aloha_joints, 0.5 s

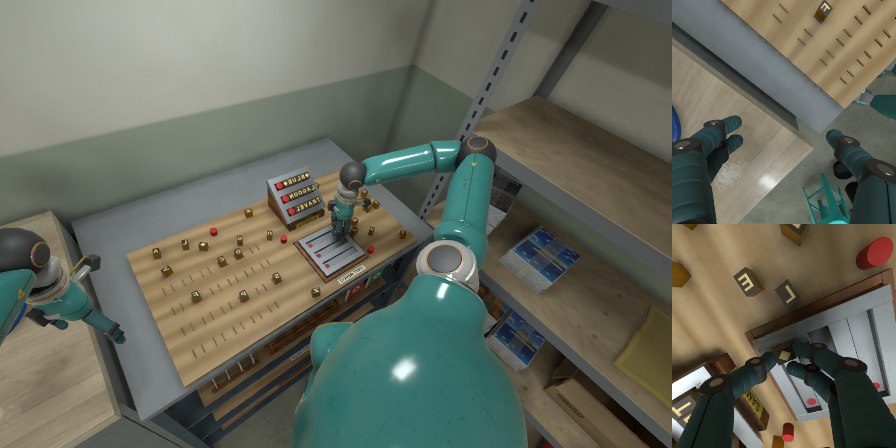R joints 79 101 -79 123 -92 66 80, 381 -392 902, 10 -3 -99, -79 61 -10, 12, tips 0 -16 145, 12 17 147, -12 10 145. L joints 106 64 -79 88 -77 91 -113, 525 220 1032, 0 0 -100, -94 -33 0, 93, tips 0 56 145, 12 -54 147, -12 -54 147. Torso joints 463. Base. Camera 82 196 1657, 30 -59 -75, -80 -58 14
[1.849, 1.116, -1.383, 1.541, -1.335, 1.586, -1.978, 0.73, 0.000, 0.056, 0.145, 0.012, -0.054, 0.147, -0.012, -0.054, 0.147, 1.376, 1.759, -1.387, 2.151, -1.609, 1.157, 1.404, 0.10, 0.000, -0.016, 0.145, 0.012, 0.017, 0.147, -0.012, 0.010, 0.145, 0.463, 0.000, 0.000, 0.000]

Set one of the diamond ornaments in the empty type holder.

[1.845, 1.113, -1.385, 1.538, -1.336, 1.584, -1.980, 0.74, 0.000, 0.056, 0.145, 0.012, -0.055, 0.147, -0.012, -0.055, 0.147, 1.436, 1.712, -1.453, 2.054, -1.504, 1.204, 1.317, 0.13, 0.000, -0.019, 0.145, 0.012, 0.020, 0.147, -0.012, 0.013, 0.144, 0.464, 0.000, 0.000, 0.000]
